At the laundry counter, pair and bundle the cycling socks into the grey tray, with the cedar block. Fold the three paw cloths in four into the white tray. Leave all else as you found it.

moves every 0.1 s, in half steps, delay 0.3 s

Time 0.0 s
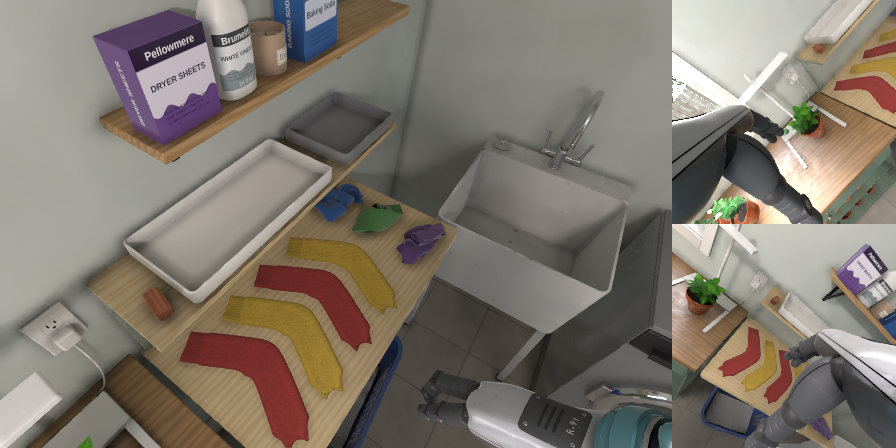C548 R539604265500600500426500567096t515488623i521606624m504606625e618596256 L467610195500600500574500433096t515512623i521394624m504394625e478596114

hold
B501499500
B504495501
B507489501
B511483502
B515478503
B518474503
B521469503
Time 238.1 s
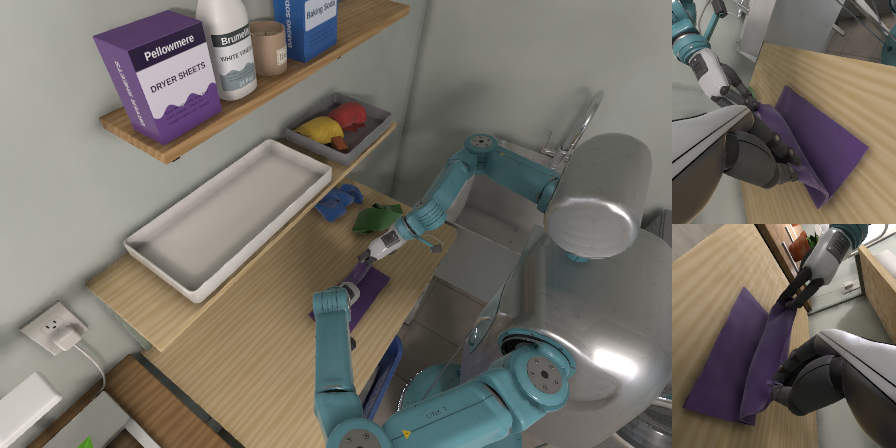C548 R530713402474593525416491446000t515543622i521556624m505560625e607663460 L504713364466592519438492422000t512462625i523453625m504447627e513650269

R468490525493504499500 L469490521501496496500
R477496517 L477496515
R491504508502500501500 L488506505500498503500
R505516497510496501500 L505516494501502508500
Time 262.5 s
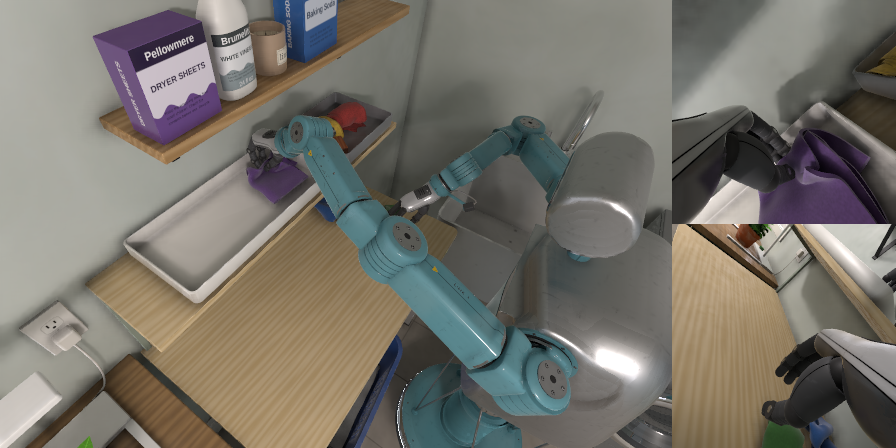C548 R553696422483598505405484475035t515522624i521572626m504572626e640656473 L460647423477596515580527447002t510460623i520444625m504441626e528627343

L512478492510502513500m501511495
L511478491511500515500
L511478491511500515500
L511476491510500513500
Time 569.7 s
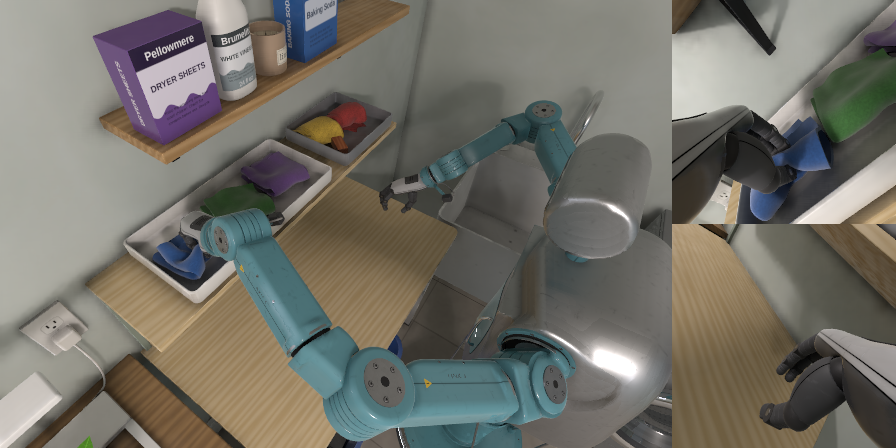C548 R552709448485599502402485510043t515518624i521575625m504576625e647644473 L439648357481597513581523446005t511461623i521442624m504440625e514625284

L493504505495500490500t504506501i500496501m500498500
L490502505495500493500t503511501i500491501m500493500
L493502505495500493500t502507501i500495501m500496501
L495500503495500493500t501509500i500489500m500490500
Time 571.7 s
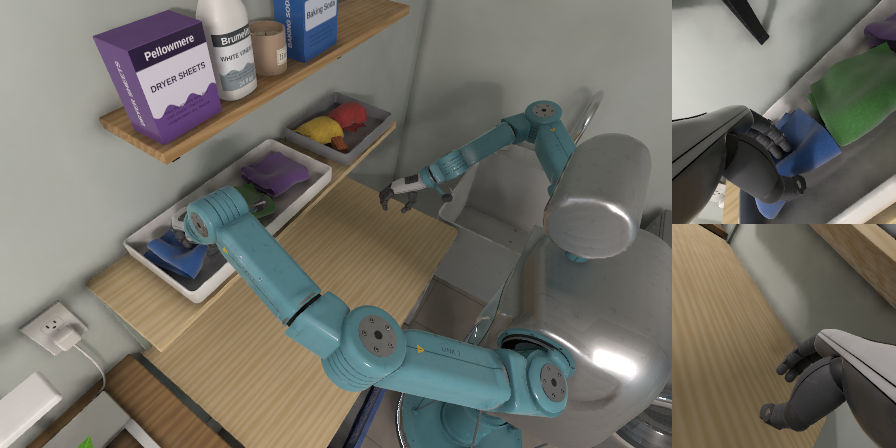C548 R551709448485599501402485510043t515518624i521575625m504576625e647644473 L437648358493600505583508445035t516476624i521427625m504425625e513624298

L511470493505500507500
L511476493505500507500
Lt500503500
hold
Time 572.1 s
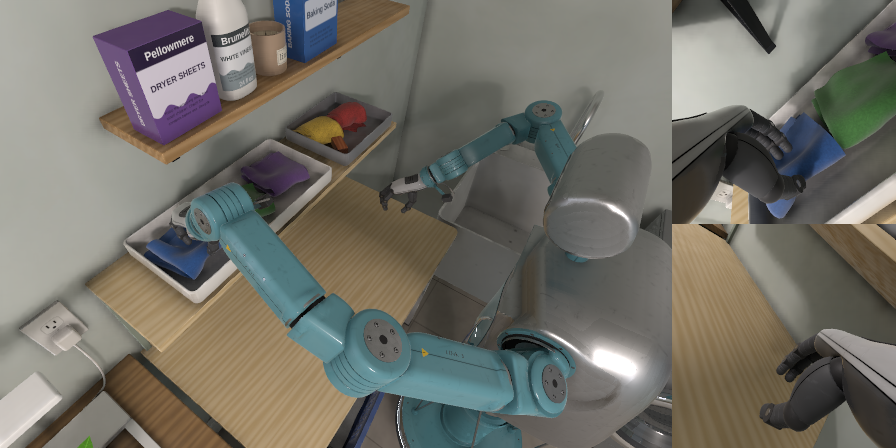C548 R551709448485599501402485510043t515518624i521575625m504576625e647644473 L439644357490599506582512445037t515478624i521426625m504426625e514622296

hold
L503496500
L507492498
L511488496502500501500
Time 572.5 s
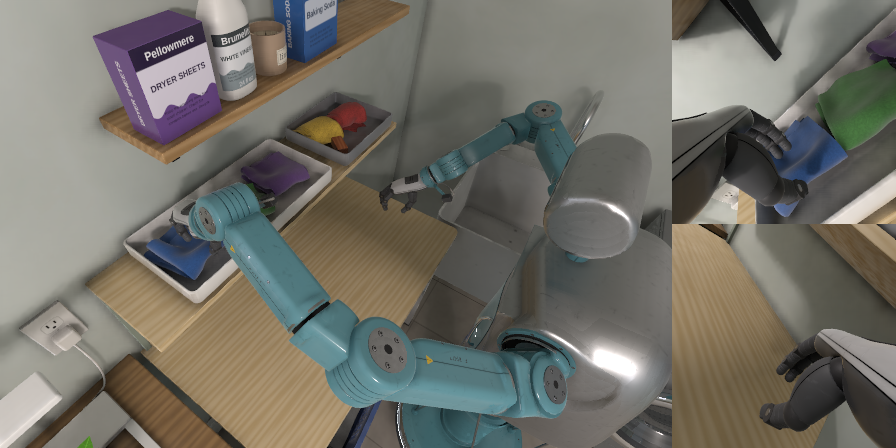C548 R551709448485599501402485510043t515518624i521575625m504576625e647644473 L440641357488599508582515445042t515482624i521425625m504425625e515621292

L514484496
L520476496502500501500
L527474496
L531474500502500501500
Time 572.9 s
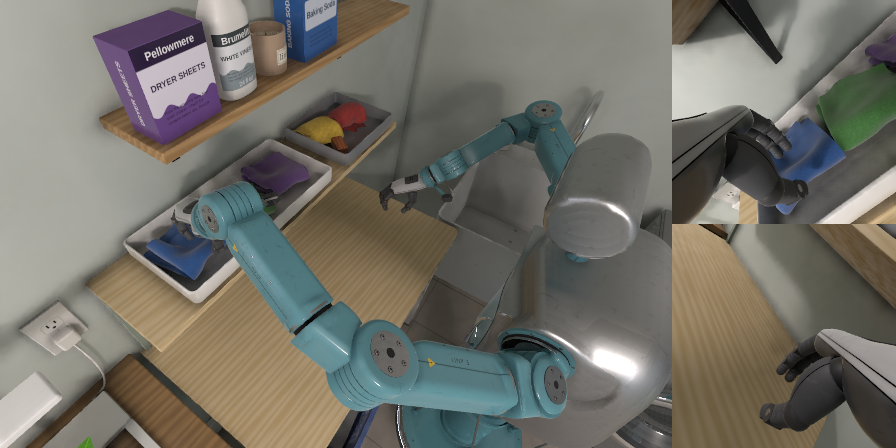C548 R551709448485599501402485510043t515518624i521575625m504576625e647644473 L441639356487599509582516445043t515482624i521425625m504425625e515620291

L536474504500500503500
L539478510
L541482514502500501500
L543484518
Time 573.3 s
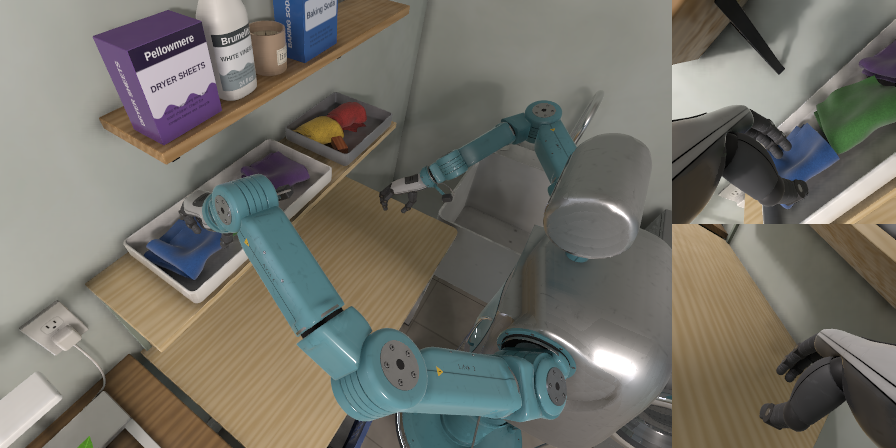C548 R551709448485599501402485510043t515518624i521575625m504576625e647644473 L447634356486599510582517445043t515482624i521425625m504425625e517618287

L543488521e512484495
L543490523e513482498
L542492525500500500500
L539492528
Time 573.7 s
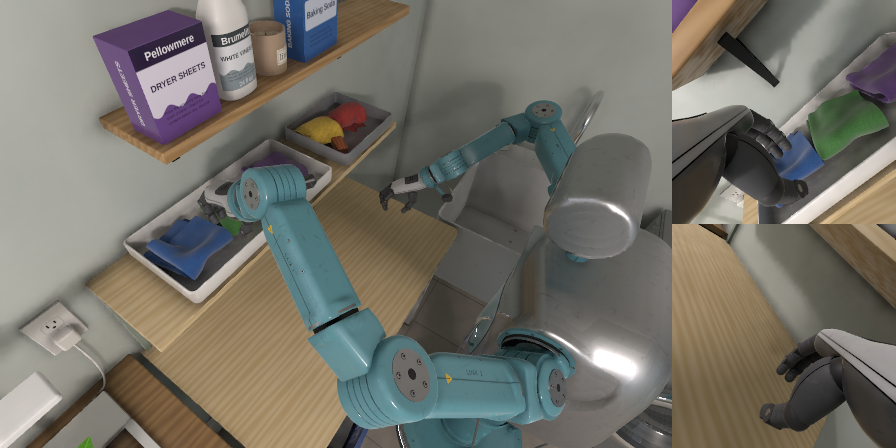C548 R551709448485599501402485510043t515518624i521575625m504576625e647644473 L456630359485598510582519446043t515482624i521425625m504425625e519615284

L537494531
L537496534
L536498535
L534498537
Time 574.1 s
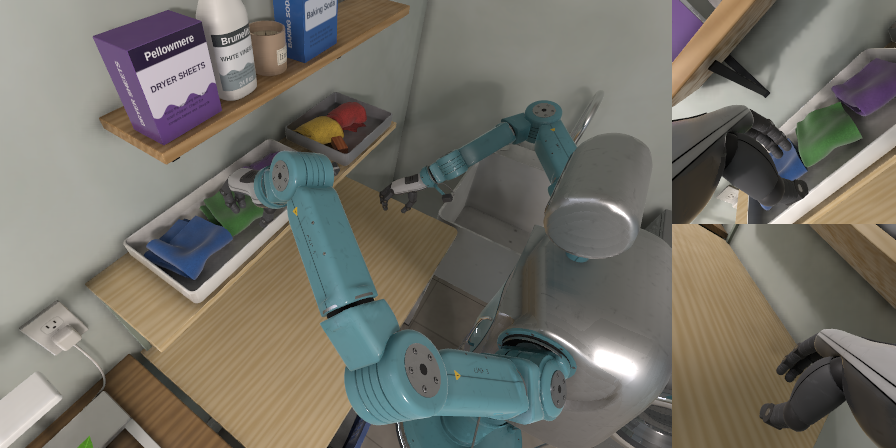C548 R551709448485599502402485510043t515518624i521575625m504576625e647644473 L465628365484598510582519446043t515482624i521425625m504425625e521612285

L533500538e509484523
L530502536498500499500e509484523
L527500533e506488524
L522498527e504492520
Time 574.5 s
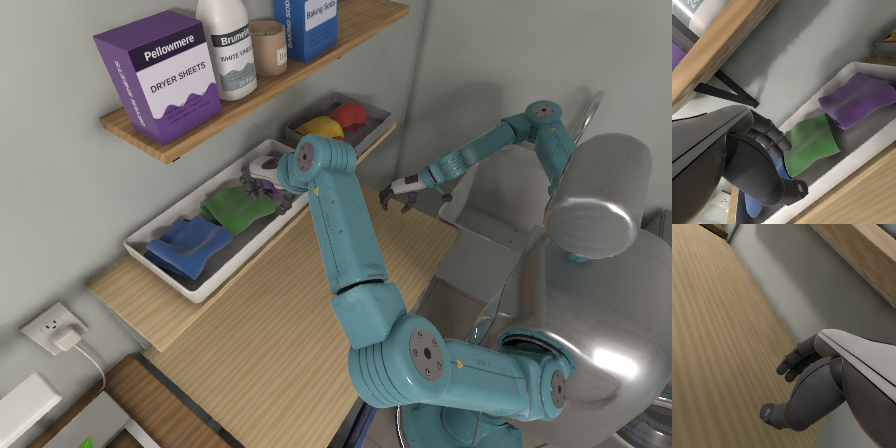C548 R551709448485599502402485510043t515518624i521575625m504576625e647644473 L473628373484598510582519446043t515482624i521425625m504425625e522610289

L517500520e504494514
L511500515e504496511
L506500508e502498507
L502500504e500498503
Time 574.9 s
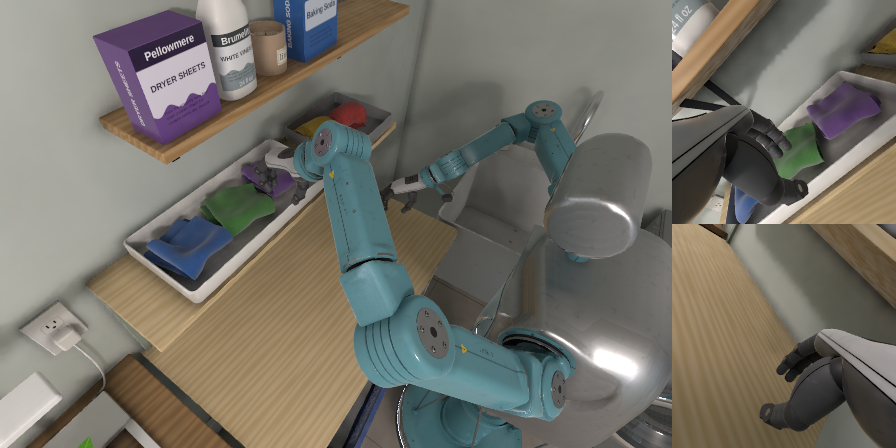C548 R552709448485599501402485510043t515518624i521575625m504576625e647644473 L478628379485598509582518446043t515482624i521425625m504425625e524607293

hold
hold
hold
R500500500t500497500i500503500m500503500 L503500497
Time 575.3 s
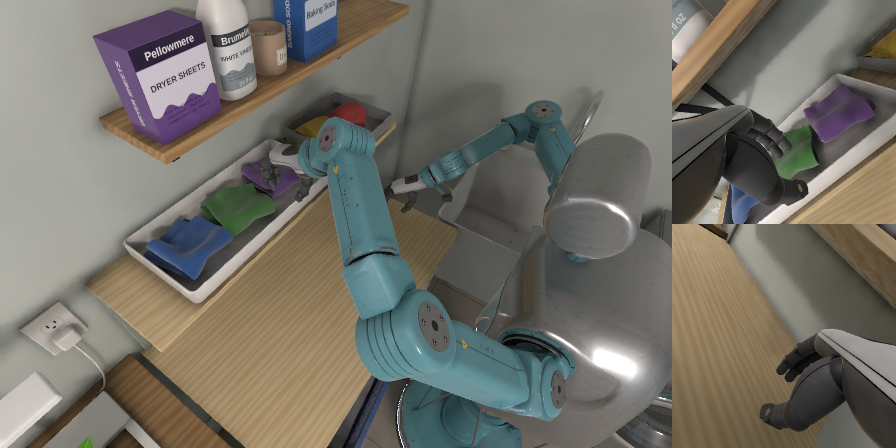C548 R551708448485599502402485510043t515518624i521575625m504576625e647644473 L479628381485598510582518446043t515482624i521425625m504425625e524606295

R501498498t500491500i500509500m500508500 L507500495
R505494497500502500500t500486500i500514500m500513500 L511502493
R507492495t500483500i500517500m500516500 L513502490t500502500i500497500m500497500
R507492495500502500500t500482500i500517500m500517500 L519502484500500497500t500508500i500492500m500492500
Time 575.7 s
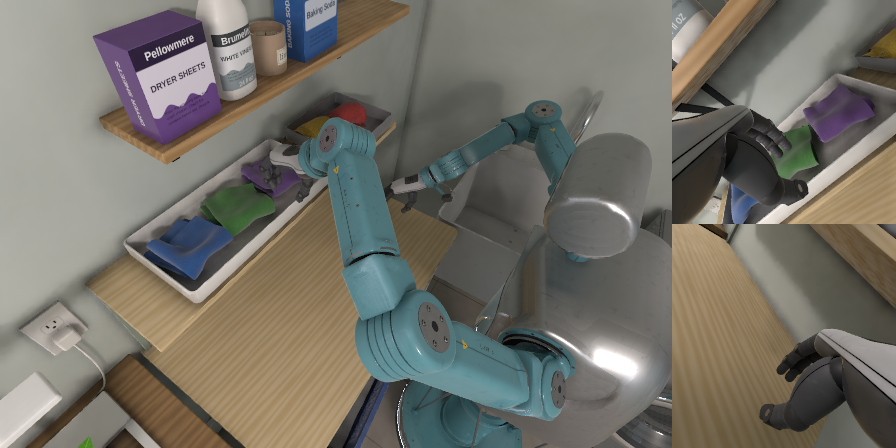C548 R552709448485599501402485510046t515517624i521577625m504578625e647644473 L480628381485598510582518445043t515482624i521425625m504425625e524606295

R508490494500504500500t500483499i500516499m500517500 L523504483t500513500i500487500m500487500
R511486493 L525506480t500517500i500484500m500484500
R512486492500504500500 L528504476t500518500i500483500m500482500
R512486492500504500500 L531504476t500518498i500484499m500482500
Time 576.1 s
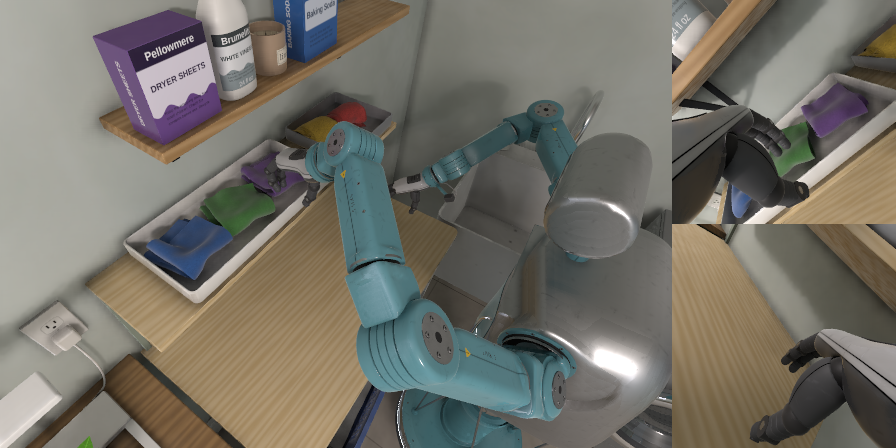C548 R553707447485599502402485512088t515496624i521599626m504597626e648644473 L483628378486599510582517446052t515487624i521419625m504419625e525606292

R512486492500504500500 L529506478i500489499
R512486492498504499500 L529506478500502500500
R512486492498504499500 L529508478
R513484490500504500500 L528510476e498514475
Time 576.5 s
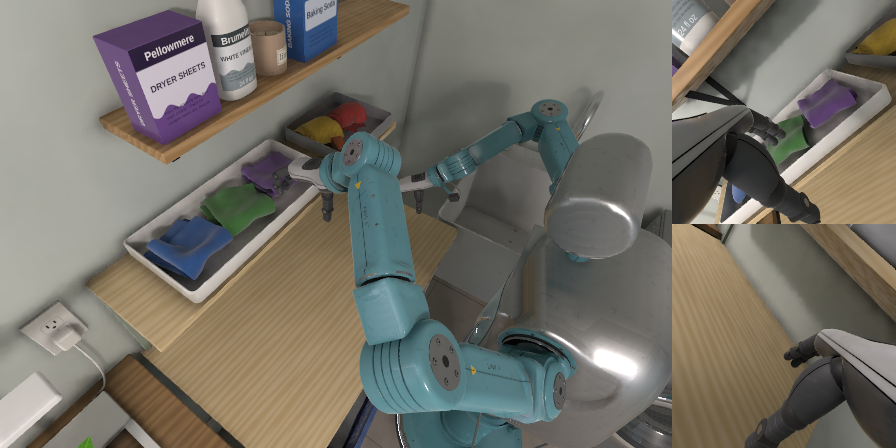C548 R555704446484599502402484515096t515488623i521606624m504606626e650643473 L489630373486599510582517445096t515509624i521397625m504397625e525606286

R512484492498504499500 L527510478498502499500
R512484492498504499500 L527512478
R512484492498506499500 L527512478500504497500e495516475
R513484490498506499500 L527514478e491522477
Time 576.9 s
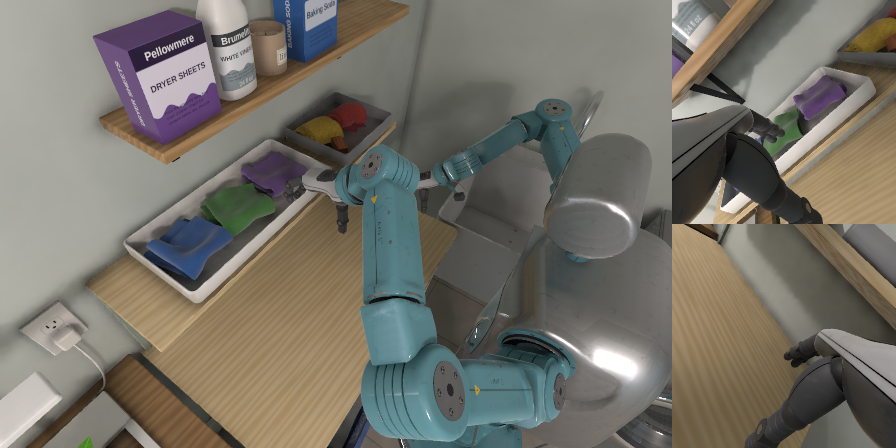C548 R558701444485599502403485518096t515488623i521606624m504606626e652642473 L495631368486598510581518445096t515512623i521396625m504394625e526608280

R512484492498504499500 L525516477500504500500e494522476
R511484493498504499500 L525516477
R512482492498504499500 L527514478500504500500
R512484492498506499500 L525512480
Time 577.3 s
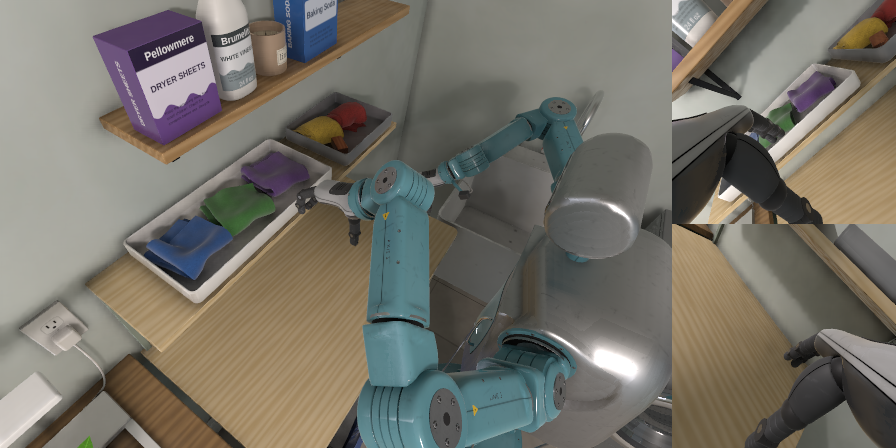C548 R561697442486599501403486522096t515488623i521606624m504606626e654641473 L501634363487599510580517443096t515512623i521396625m504394625e525612275

R511486493498504499500 L521512481498502499500
R507488495498504499500 L516510485498502499500e495516488
R505490497 L513508488e492518491
R504494495498502499500 L509506492500502500500
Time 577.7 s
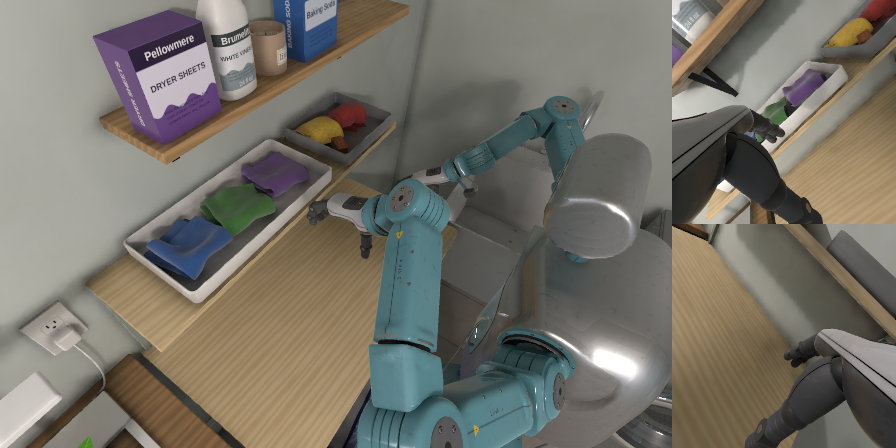C548 R564694440486599501404487526096t515488623i521606624m504606626e656640472 L507637359486598511579518441096t515512623i521396625m504394625e525615269

R504496498 L507504495
hold
hold
L500500500
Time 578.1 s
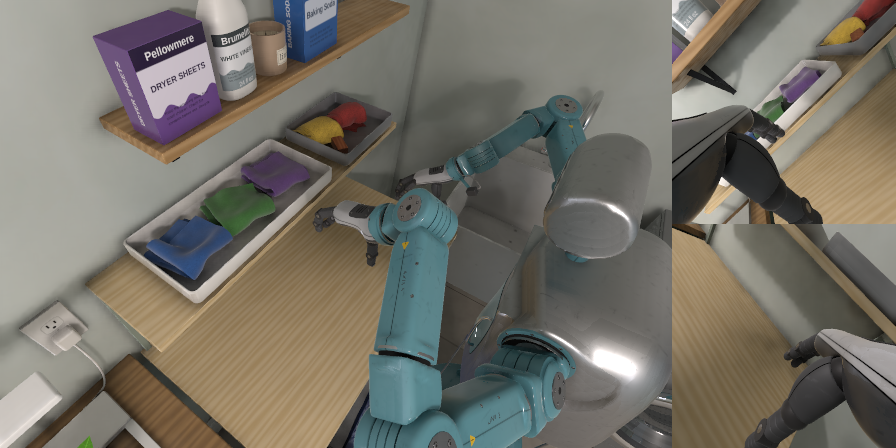C548 R565692439487599500405488528096t515488623i521606624m504606626e656639472 L509639356487598511578517440096t515512623i521396625m504394625e524618267

hold
hold
hold
hold
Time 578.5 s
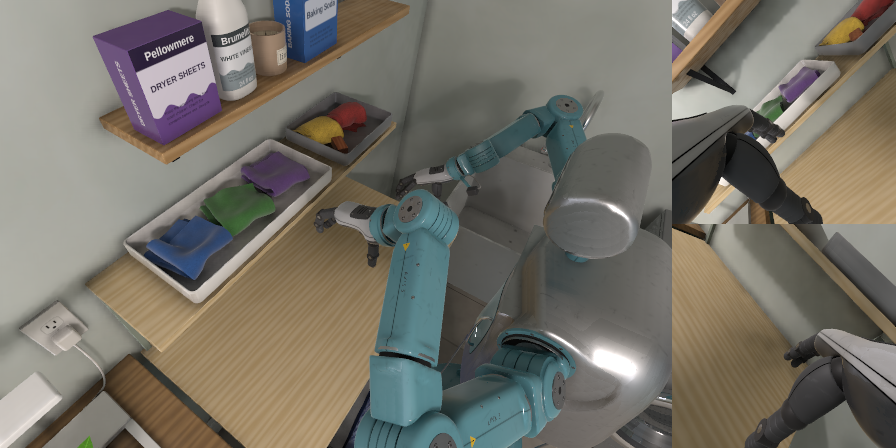C548 R565692440487599500405488528096t515488623i521606624m504606626e657639472 L510639356487599511578517440096t515512623i521396625m504394625e524618267

hold
hold
hold
hold
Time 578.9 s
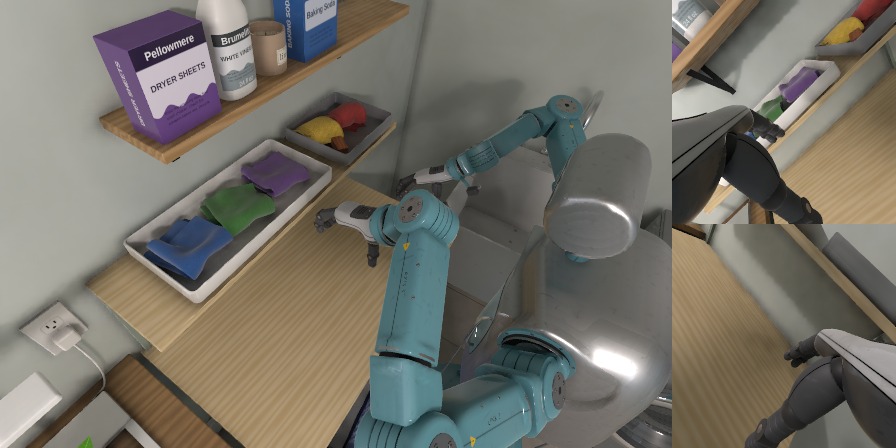C548 R565692440487599500405488528096t515488623i521606624m504606626e657639472 L510639356487599511578517440096t515512623i521396625m504394625e524618267

done
